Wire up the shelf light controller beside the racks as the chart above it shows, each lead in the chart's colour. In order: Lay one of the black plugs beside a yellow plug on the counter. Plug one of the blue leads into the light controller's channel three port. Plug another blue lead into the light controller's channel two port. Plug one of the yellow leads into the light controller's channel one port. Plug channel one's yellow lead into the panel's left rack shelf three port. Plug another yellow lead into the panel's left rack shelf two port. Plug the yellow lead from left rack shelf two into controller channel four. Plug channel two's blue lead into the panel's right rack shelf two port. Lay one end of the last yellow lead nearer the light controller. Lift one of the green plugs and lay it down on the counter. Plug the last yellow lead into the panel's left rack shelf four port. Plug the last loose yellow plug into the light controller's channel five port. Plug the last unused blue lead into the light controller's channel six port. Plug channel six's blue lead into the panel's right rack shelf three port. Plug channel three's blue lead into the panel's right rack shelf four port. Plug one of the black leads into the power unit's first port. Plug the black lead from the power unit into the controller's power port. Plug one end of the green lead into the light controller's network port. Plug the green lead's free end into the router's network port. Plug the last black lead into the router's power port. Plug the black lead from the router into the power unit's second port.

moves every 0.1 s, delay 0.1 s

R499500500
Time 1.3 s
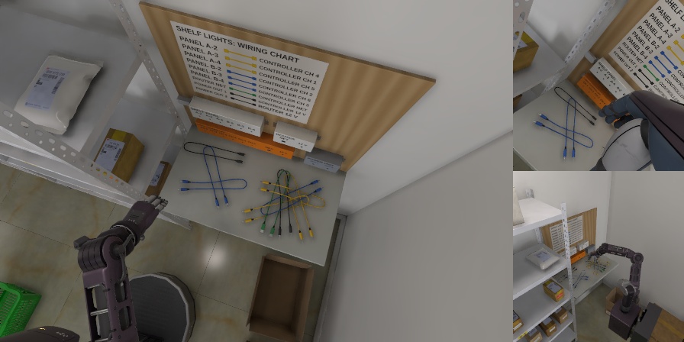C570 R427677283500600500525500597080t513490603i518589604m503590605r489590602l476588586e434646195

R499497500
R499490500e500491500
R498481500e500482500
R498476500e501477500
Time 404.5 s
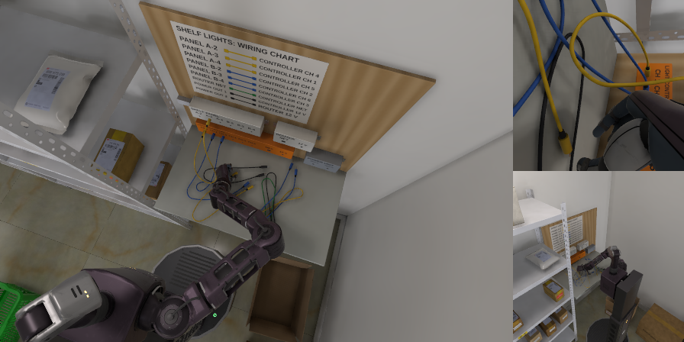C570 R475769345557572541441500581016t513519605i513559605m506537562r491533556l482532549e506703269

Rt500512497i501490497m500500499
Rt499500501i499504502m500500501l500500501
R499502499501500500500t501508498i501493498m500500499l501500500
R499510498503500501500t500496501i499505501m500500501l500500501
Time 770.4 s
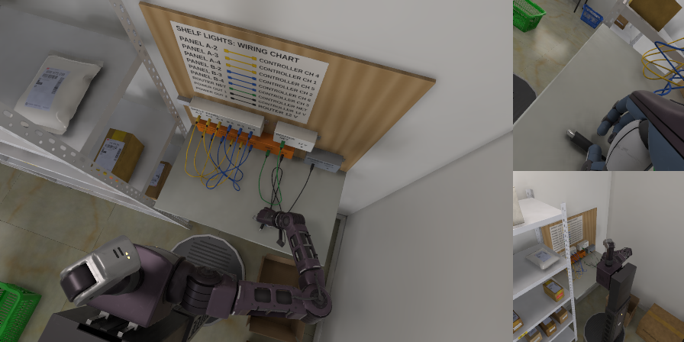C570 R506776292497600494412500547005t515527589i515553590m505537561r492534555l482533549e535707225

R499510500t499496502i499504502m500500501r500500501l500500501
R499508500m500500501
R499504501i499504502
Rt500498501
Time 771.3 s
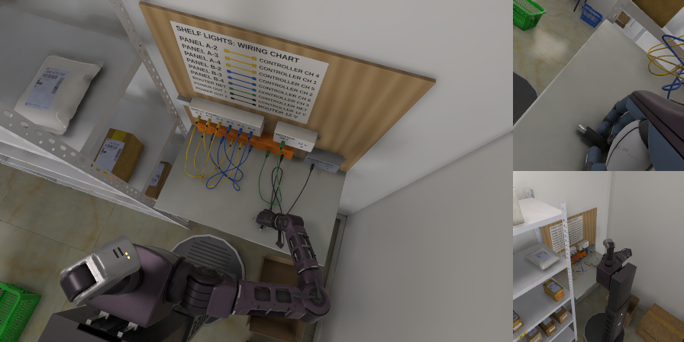C570 R506781291497600494412500547006t514526590i515553591m505536562r492534555l482533550e535709226

Rt500503500i500495500
Rt500500499i500498499
Rt501502498i501496498m500500498r500500498l501500498
R499500500i501497498m500500497
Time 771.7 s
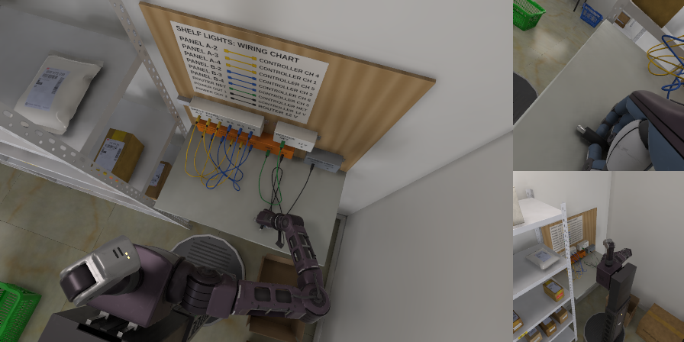C570 R506780291497600494412500547002t514529591i515550592m505536562r492534555l482533550e535709226

R499498500t501504498i501496498r500500497
R499497500i500496499m500500497l500500498
R499497500
Rm500500497r500500498l500500498
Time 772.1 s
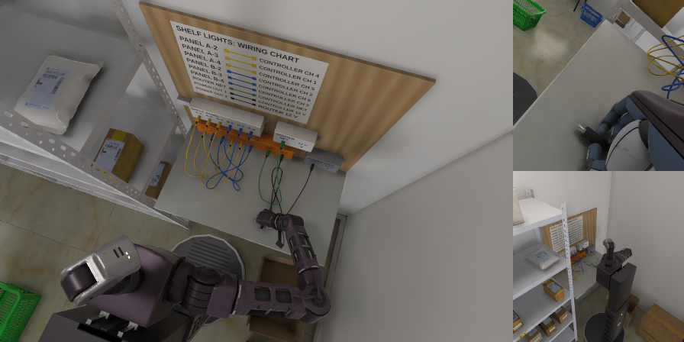C570 R506780291497600494412500547001t515528590i515549591m505536559r492534553l482533548e535709226

hold
hold
R499498500t500503499m500500498r500501498l500501498
R499495500
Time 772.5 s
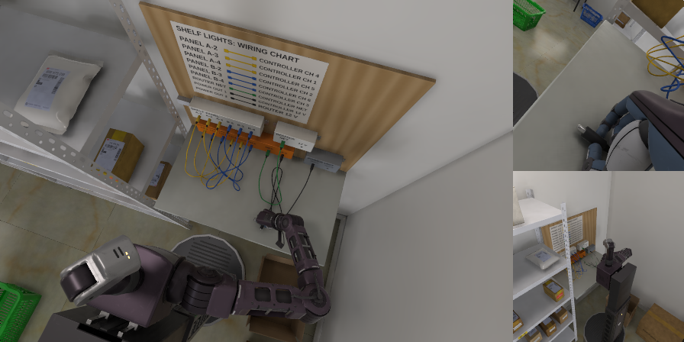C570 R506780291497600494412500547001t515529590i515549592m505536556r492534551l482533546e535709226

R498488499499501499500
R498482497498504497500
R498476494496510493500m500501499r499501499
R500475492494517491500
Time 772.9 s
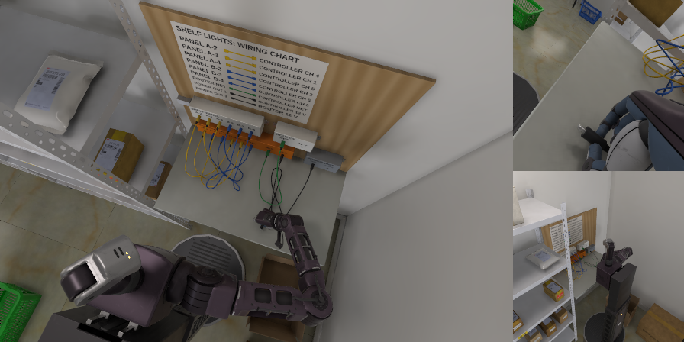C570 R506775290499600492414504551001t515528590i515549592m505536555r492535549l482534544e535706225

R501475491492521490500
R502476491491522491500
R502477490490522491500
R503478490490522492500
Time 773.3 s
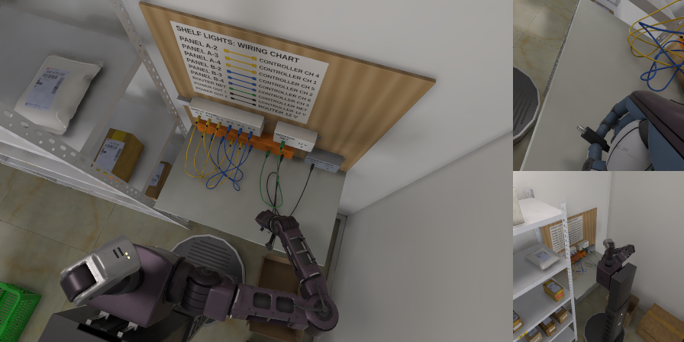C570 R507765286508598480433521571002t515528590i515549592m505537554r491535548l482534544e536696220

R504478490490523493500
R505477490490523495500
R506476491491524497500
R506474492491524498500
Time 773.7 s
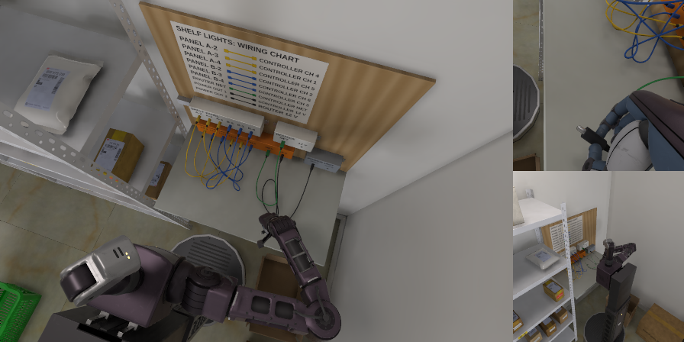C570 R509756281508593464460536584002t515528590i515549592m505537554r491535548l482534544e536690218

R507473493493525499500
R508471494495525500500
R510470496498525502500e493480486
R510470498500525503500e492480485
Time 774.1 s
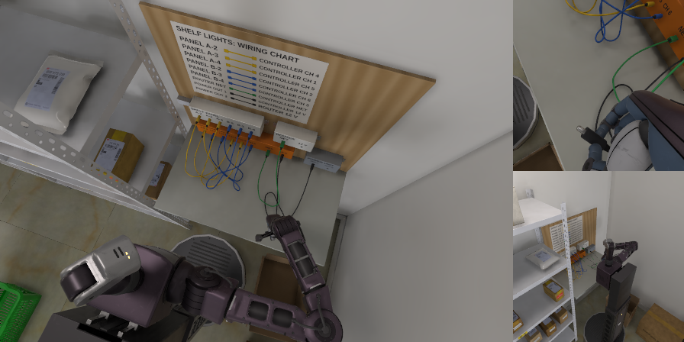C570 R512744278494589456490544589002t515529590i515549592m505537554r491535548l482534544e535683214

R511471500502525504500e491480483
R511472501503524505500
R512474502505524506500
R512474503506524506500
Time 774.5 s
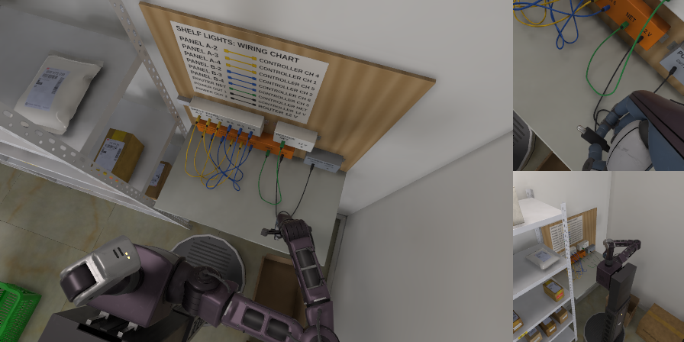C570 R516733278475590464518541589002t515529590i515549592m505537554r491535548l482534544e531675208

R513474504508524506500
R513475505509524506500
R513476504510523506500
R514476504510523505500t500504499i501495497l500501500
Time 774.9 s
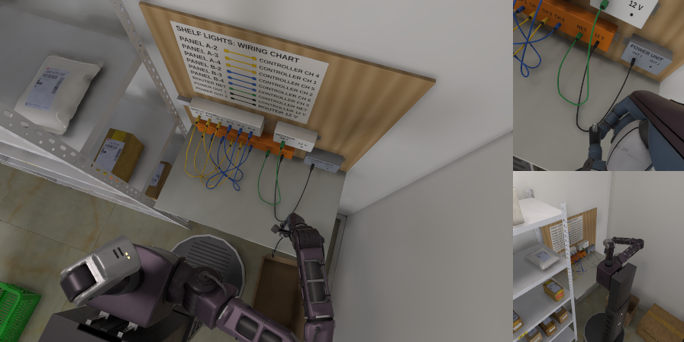C570 R521723280459590485544534583001t515529590i515548591m505537554r491535548l482534544e526668201

R515476503511522504500i500498499m500500501
R515476503512522504500t500502500i500498500
R513479502510518503500t500502501i500498502m500499509r501498507l501498506
R507489501506509502500t500503502m500499508
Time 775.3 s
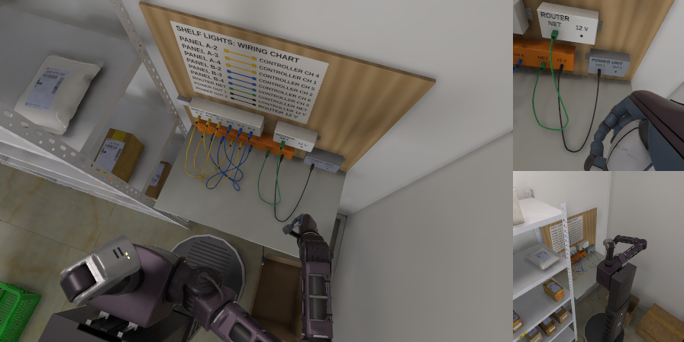C570 R527713282453587513566525570000t515532589i516544590m505537555r491535549l482535544e519664194

Rt500503501i500498501
R499500501500500500500t500502500i500500501r500500502
R499500501t500502498i500497498m500501500r500501500
Rt500502498i501496498m500500498r500500498l500500498
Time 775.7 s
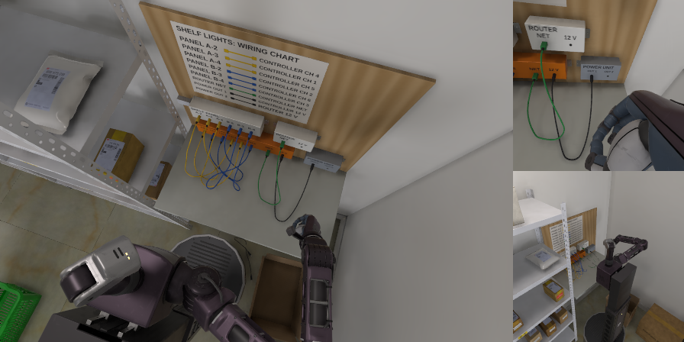C570 R528711282453586518569524568000t515534591i516544592m505536562r492534555l482533550e518663192

Rm500500497
Rr500500497l500500498
R499499501m500500498l500500498
Rm500500498
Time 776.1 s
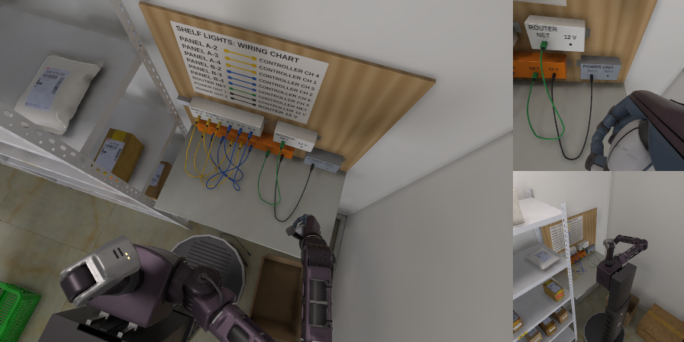C570 R528712282453586518569524568000t514534590i516543592m506536559r492534553l482533548e518663192

Rr499501499l500501499
R499500501
hold
B498502500
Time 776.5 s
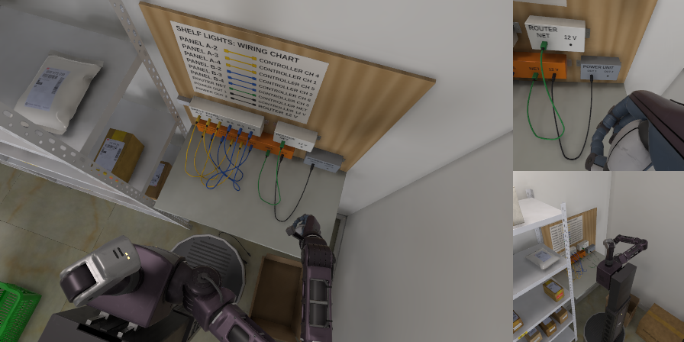C570 R528711282453586518569524568000t514534590i516543592m506536558r491535551l482534547e518663192

B491509500
B483518500
Ri500498499 B474527499
B467534499
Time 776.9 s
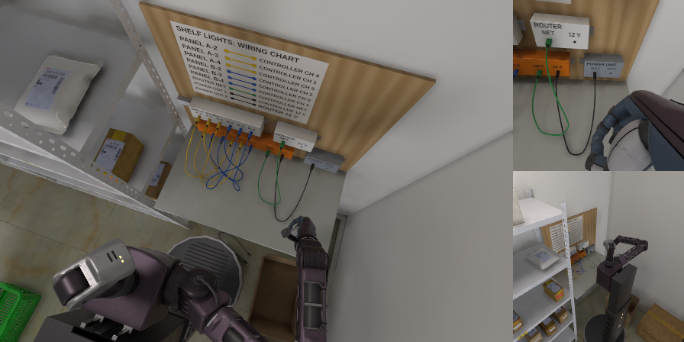C570 R523712280453586518569524568000t514534590i516543592m506536558r491535551l482534547e513663190

B460541499
B457545499
B454547499
Rt500502499 B454548499
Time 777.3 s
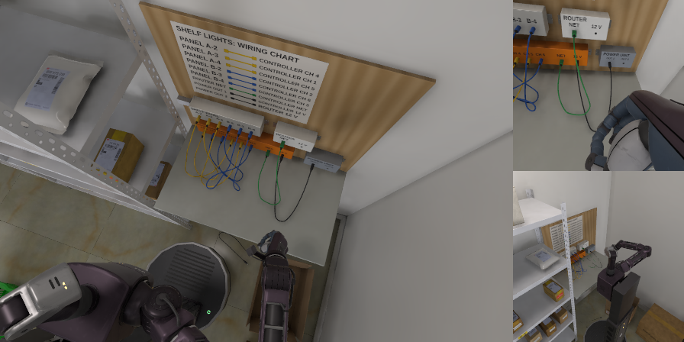C570 R500711269453586518570524568000t514534590i516543592m506536558r491535551l482534547e492663180

B455547499
Ri500499499 B458544499
B462538499
B468533499
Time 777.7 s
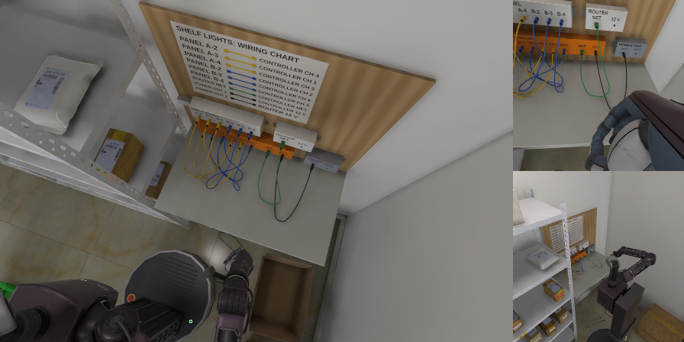C570 R475711257453586518570523568000t514534590i516543592m506536558r491535551l482534547e468663169

Ri501498499 B476525499
B484516500
B492507500
hold
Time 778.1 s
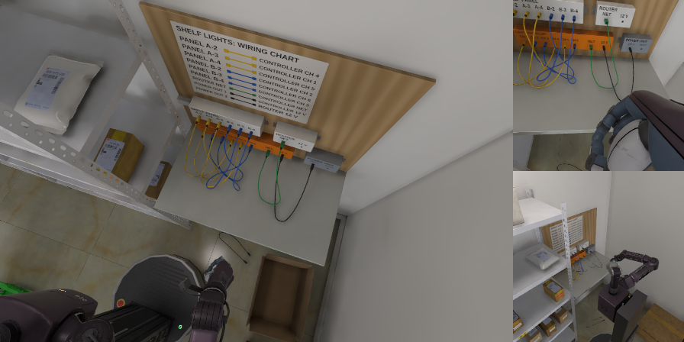C570 R464711252453586519570523567000t514534590i517543592m506536558r491535551l482534547e454663163

hold
hold
hold
hold
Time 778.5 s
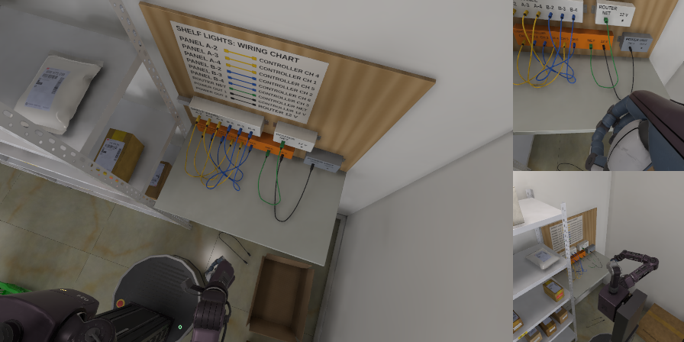C570 R464712252453586519570524567000t514534590i517543592m506536558r491535551l482534547e453663162

hold
hold
hold
R499501501
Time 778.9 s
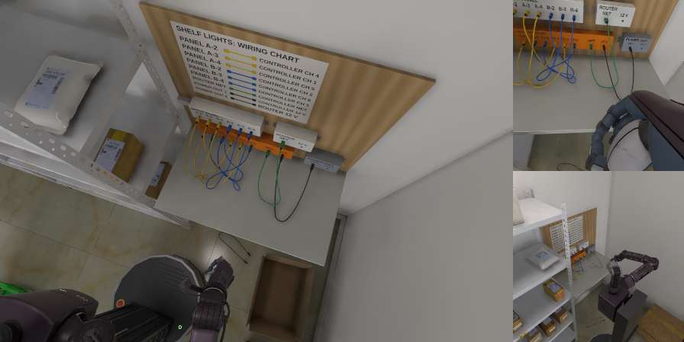C570 R464711252453586518570524567000t514534590i517543592m506536558r491535551l482534547e453663162

R498504501e500505500
R499508501e500509500
R499511501e500513500
R499514501e500515500
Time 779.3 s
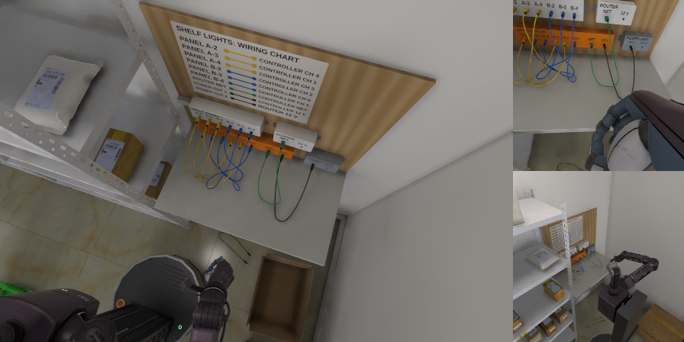C570 R464714252453586518570524567000t514534590i517543592m506536558r491535551l482534547e453664162

R499518501e500519500
R499522501e500522500
R499524501e500524500
R499527501e501525500
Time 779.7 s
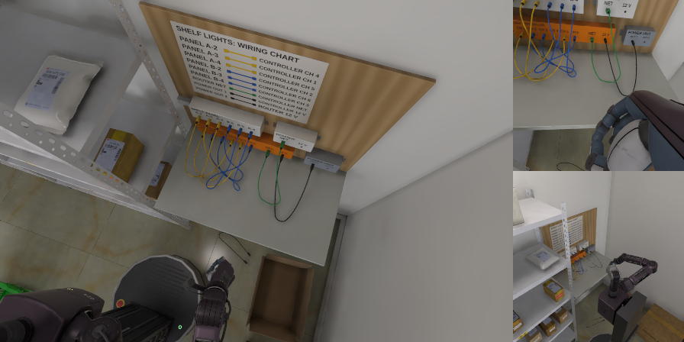C570 R464721252453586519570524567000t514534590i517543592m506536558r491535551l482534547e453671162

R499527501e501524500
R499524501e500522500
R499523501e500523500
R499524501e500524500
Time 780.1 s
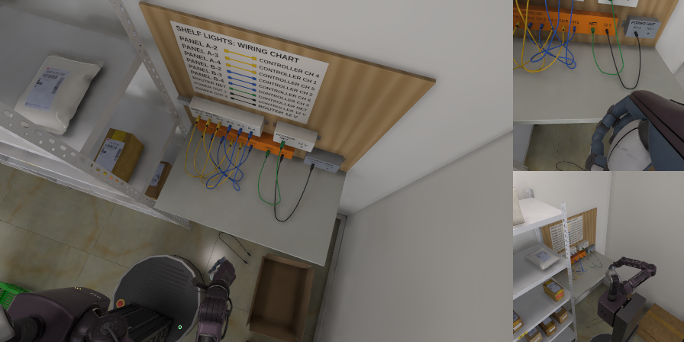C570 R464732252453586518570524567000t514534590i517543592m506536558r491535551l482534547e453681162

R499524501e500525500
R499524501i500497498e500525499
R499523501e500525499
R499523501e500524500
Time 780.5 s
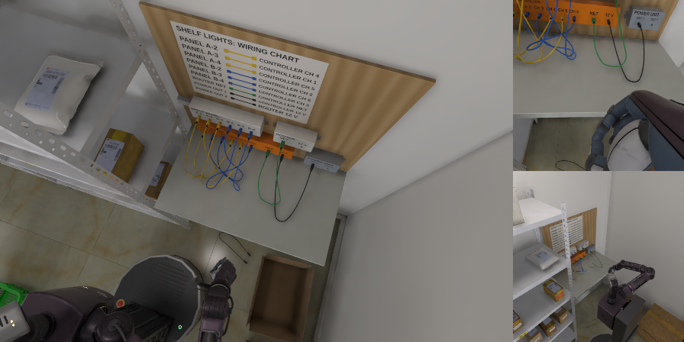C570 R464742252453586519570524567000t514534590i517543591m506536558r491535551l482534547e453690162

R499524500i500498499e500524500
R499523500e500523500
R499522501e500523500
R499522501e500524500
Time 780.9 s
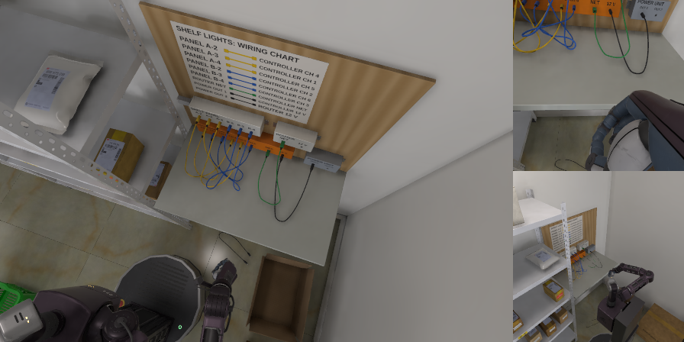C570 R464751252453586519570524567000t514534590i516543591m506536558r491535551l482534547e453700162

R499524501e500525500
R499524501e500525500
R499524501e500525500
R499525501e500525500
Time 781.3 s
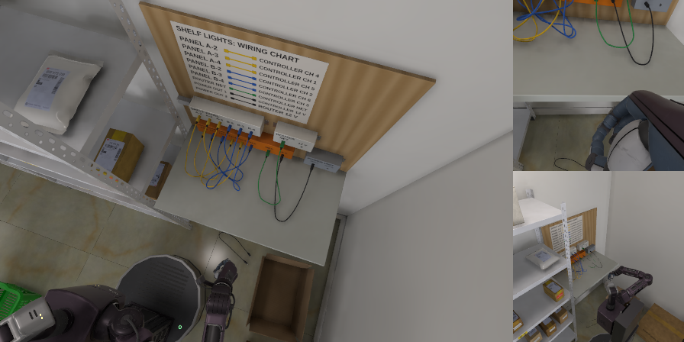C570 R464760252453586519570524567000t514534590i516543591m506536558r491535551l482534547e453709162

R500525501e500525500
R499526501i501499499e500525500
R499524501e500526499
R499523500i500499499e500526499
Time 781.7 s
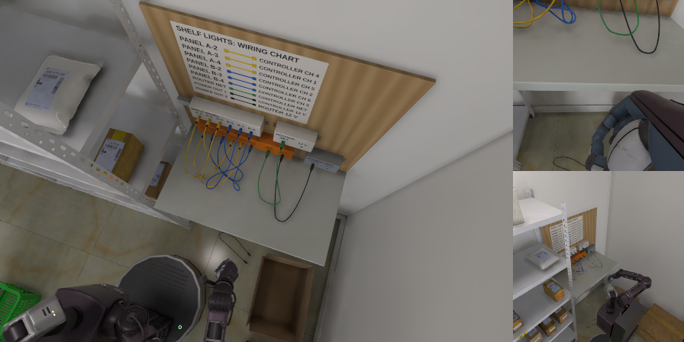C570 R464771252453586518570524567000t514534590i517543591m506536558r491535551l482534547e453719162

R500523500e500525499
R499524501i500498499e500524500
R499524501e500524500
R499524501e500525500
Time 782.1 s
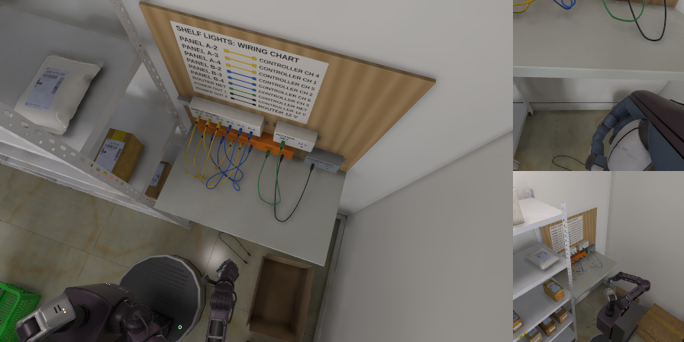C570 R464780252453586519570524567000t514534590i516543591m506536558r491535551l482534547e453729162

R500524501e500525500
R499525501e500525500
R499525501e500525500
R499525500e500525500
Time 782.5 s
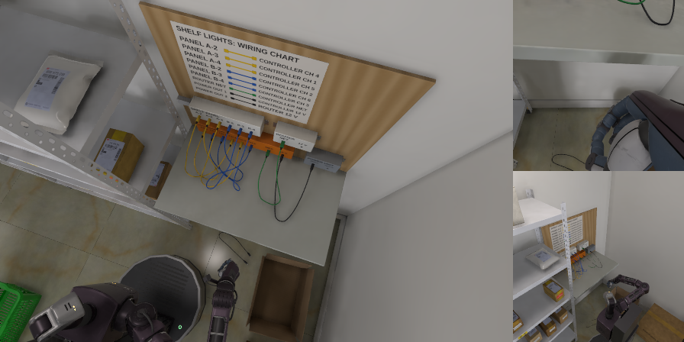C570 R464790252453586518570524567000t514534590i517543591m506536558r491535551l482534547e453739162

R500523500e500524500
R499523501e500524500
R499523501e500524500
R499524501e500525500
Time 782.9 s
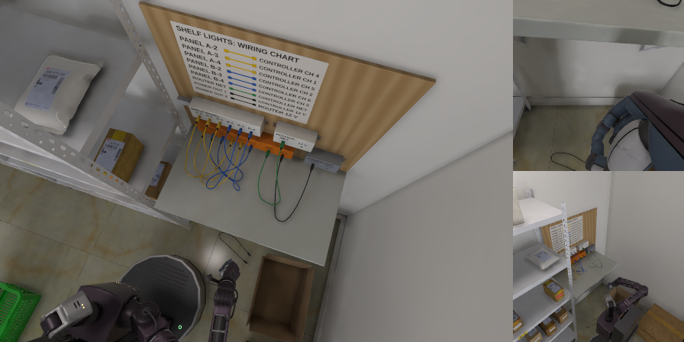C570 R464800252453586519570524567000t514534590i517543591m506536558r491535551l482534547e453748162

R500522500e500525499
R500519501e500523499
R499516501e500522500
R499513501e500517500
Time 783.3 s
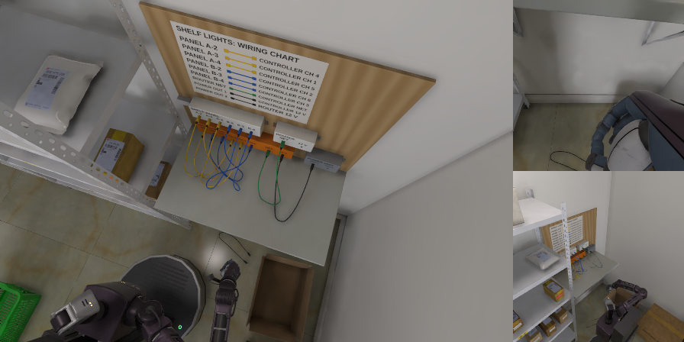C570 R464808252453586519570524567000t514534590i517543591m506536558r491535551l482534547e453758162

R499509500e500511499
R500505500e500505500
hold
Rt501502499
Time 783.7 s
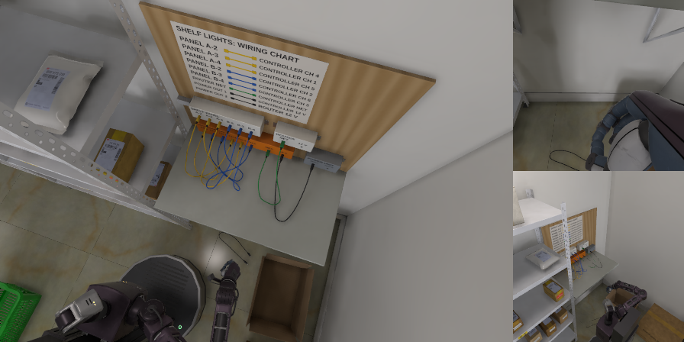C570 R464811252453586518570524567000t514534590i517543591m506536558r491535551l482534547e453763162

R499500501
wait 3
R499502501
R499506501e500506500
R499511500e500511500
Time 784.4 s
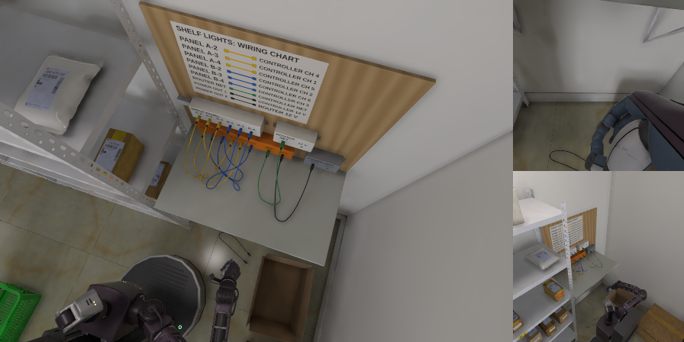C570 R464812252453586519570524567000t515534590i517543591m506536558r491535551l482534547e453763162

R500515500e500516499
R500518500e500519500
R499523501e500522500
R499527501e500524500
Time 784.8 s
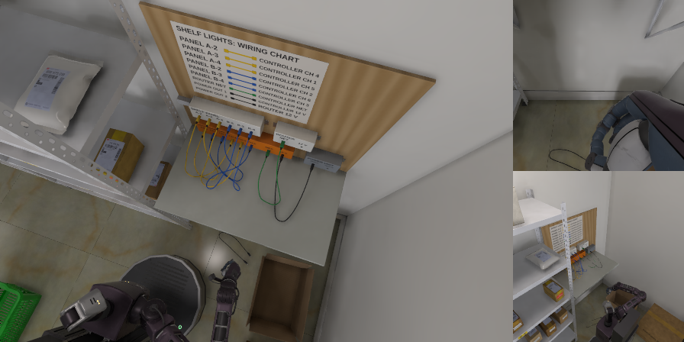C570 R464818252453586518570524567000t515534590i517543591m506536558r491535551l482534547e453768162

R499529501e501525501
R500526501e501524500
R499523500e500523500
R499522500e500523500
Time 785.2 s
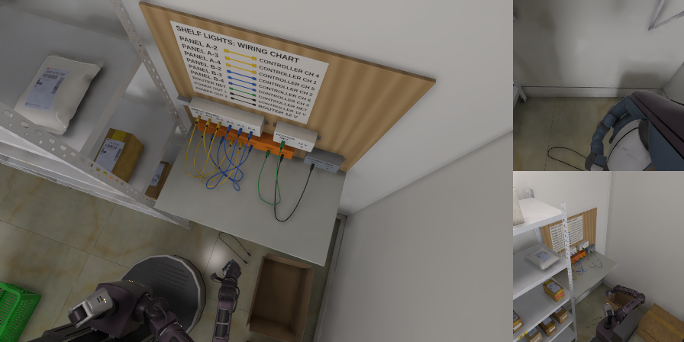C570 R464829252453586519570524567000t515534590i517543591m506536558r491535551l482534547e453778162

R499521500e500522500
R500520501e500521500
R500522501e500522500
R500523501e500523500
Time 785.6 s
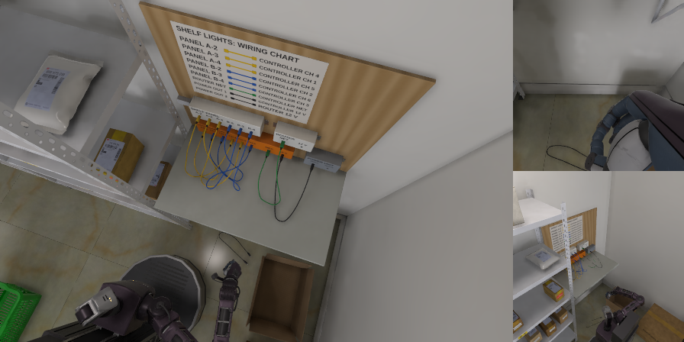C570 R464838252453586519570524567000t515534590i517543591m506536558r491535551l482534547e453786162

R499523500e500524500
R499523500e500524500
R499522500e500524500
R500523501e500524500
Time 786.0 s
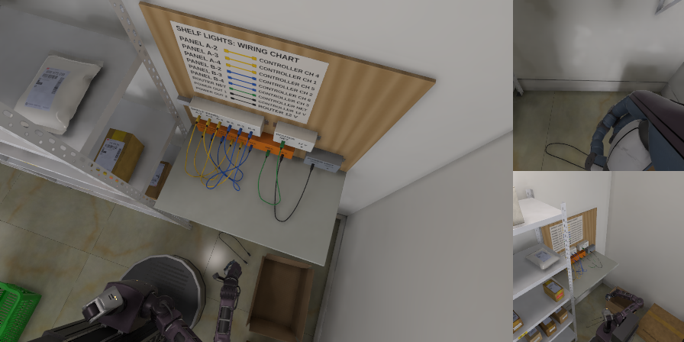C570 R464847252453586519570524567000t515534590i517543591m506536558r491535551l482534547e453796162

R500524501e500524500
R499524501e500524500
R499524500e500525500
R499523500e500525500
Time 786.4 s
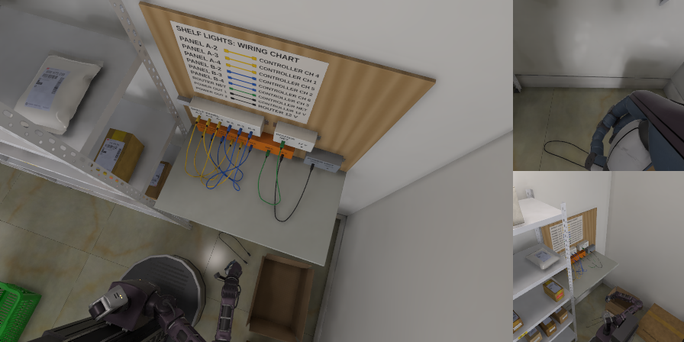C570 R464857252453586519570524567000t515534590i517543591m506536558r491535551l482534547e453805162

R500524500e500524500
R500525501e501524500
R500522501e500523500
R499521501e500523500
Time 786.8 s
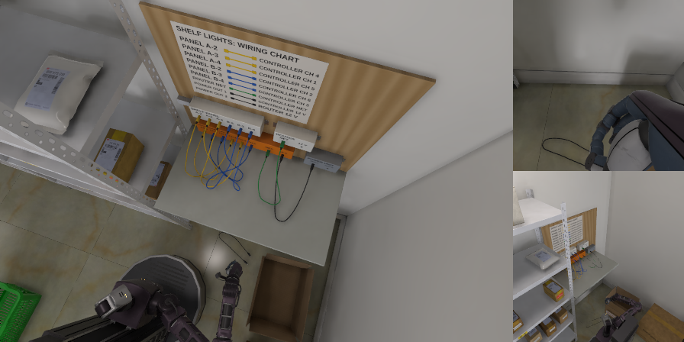C570 R464866252453586519570524567000t515534590i517543591m506536558r491535551l482534547e453815162

R499523500e500524500
R500523500e500523500
R500522500e500523500
R500520501e500523500
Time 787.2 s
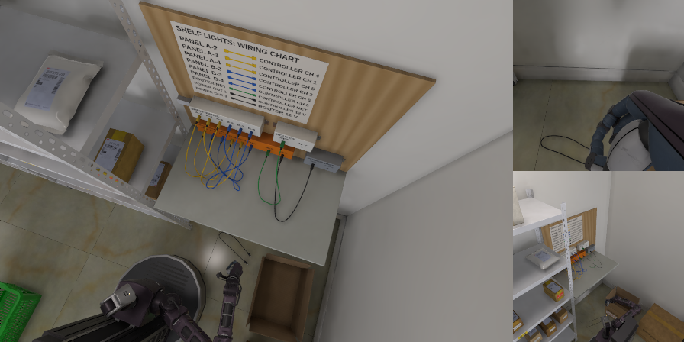C570 R464875252453586519570524567000t515534590i517543591m506536558r491535551l482534547e453824162

R499516501e500523500
R499512500e500517500
R500506500e500510499
Re500502500
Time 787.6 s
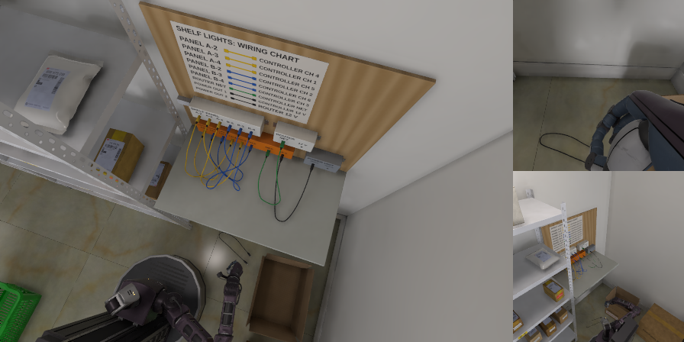C570 R464881252453586518570524567000t515534590i517543591m506536558r491535551l482534547e453832162

hold
hold
hold
R499509501498499497500t500501499i500499499
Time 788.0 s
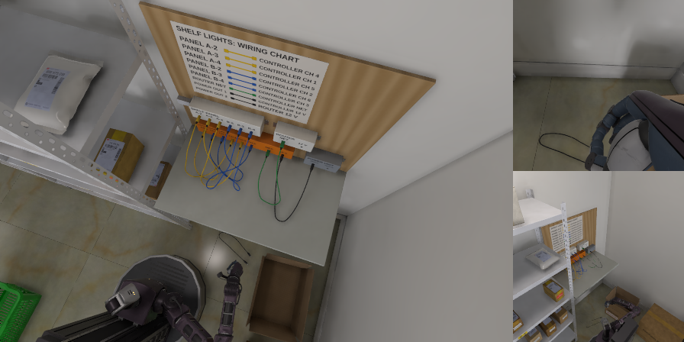C570 R464881252453586519570524567000t515534590i517543591m506536558r491535551l482534547e453833162

R499519501497499493500t500496500i499504500m500500502r500500501l500500501
R501534502495498489500t499490501i498511501m500500504r500499503
R503545503493497486500t500489501i498513501m500500505l500500501
R504552504493497486500r500499503l500500501
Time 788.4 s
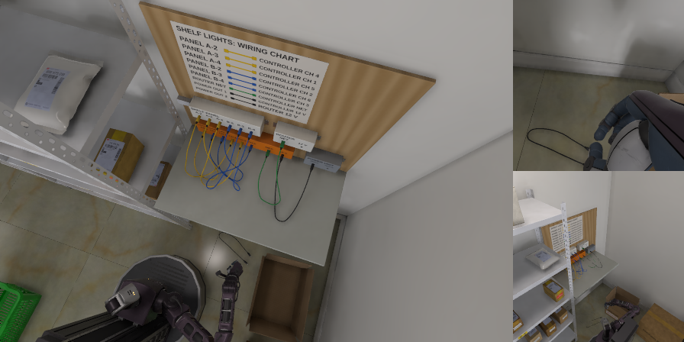C570 R465891252462592513571520568002t514528590i515550592m506536560r491534553l482534547e454832164

R505552504494497486500l500500501
R506553503494498487500l500500501
R507553503494498488500
R508552503494498488500
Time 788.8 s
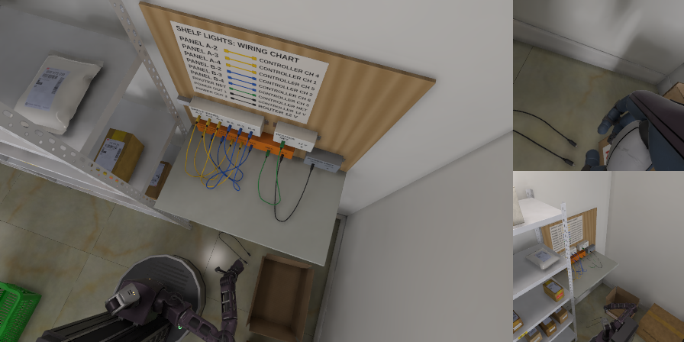C570 R467912253479598503571514569012t514522591i514557592m506536563r491533555l481534549e462837173

R508553504494498488500l501500501
R509552504495498488500
R510553503495498488500
R510553503495498488500l500499501
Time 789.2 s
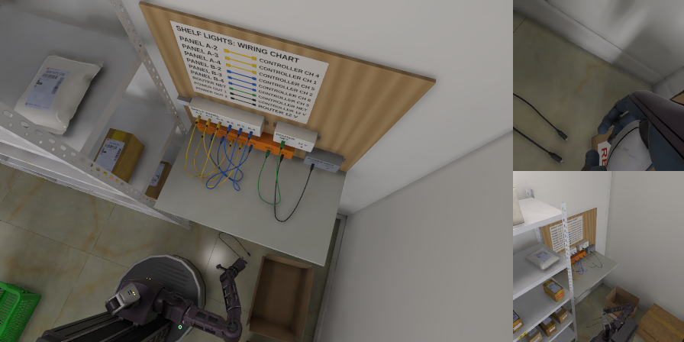C570 R472933254494600495570508571012t514522591i514557592m506536563r491533555l482534549e469851181

R510553503494498489500
R511553502494498488500
R511553502494498488500
R511552502495499489500
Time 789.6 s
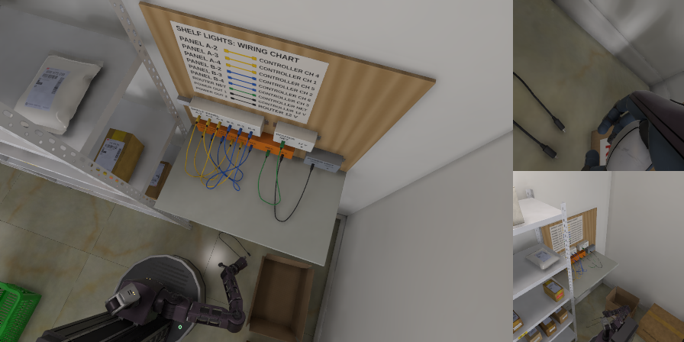C570 R476954255509599487569503572012t514522591i514557592m506536563r491533556l482533550e471868189

R512553501496499492500
R513553500498499495500
R514550499e491532516
R511540498
